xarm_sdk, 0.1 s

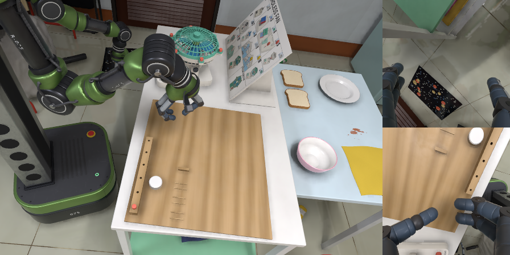R 455 -400 960, -3 1 -100, -100 0 3, 23, tips 0 -20 130, 12 19 130, -12 20 131. L 420 307 555, 37 11 -92, -89 -25 -39, 126, tips 0 75 145, 12 -74 147, -12 -74 147. Base. Camera 258 -885 1578, 28 55 -79, 94 -32 11
right.set_servo_cartesian([455.0, -399.6, 960.3, 178.1, 0.6, -90.1])
right.set_gripper_position(153)
right.move_thumb(0.0, -20.3, 129.5)
right.move_index(11.5, 19.3, 130.5)
right.move_middle(-11.5, 19.7, 130.7)
left.set_servo_cartesian([419.6, 307.0, 554.6, -157.3, 0.1, -74.4])
left.set_gripper_position(850)
left.move_thumb(0.0, 75.1, 145.5)
left.move_index(11.5, -74.0, 146.6)
left.move_middle(-11.5, -74.0, 146.6)
base.move(0.0, 0.0, 0.0)

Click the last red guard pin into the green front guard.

right.set_servo_cartesian([416.2, -441.9, 943.6, 177.6, 0.0, -102.0])
right.set_gripper_position(155)
right.move_thumb(0.0, -20.4, 129.3)
right.move_middle(-11.5, 19.9, 130.1)
left.set_servo_cartesian([419.8, 307.2, 554.4, -157.4, 0.2, -74.4])
left.move_index(11.5, -74.1, 146.5)
left.move_middle(-11.5, -74.1, 146.5)
base.move(0.0, -0.1, 0.0)
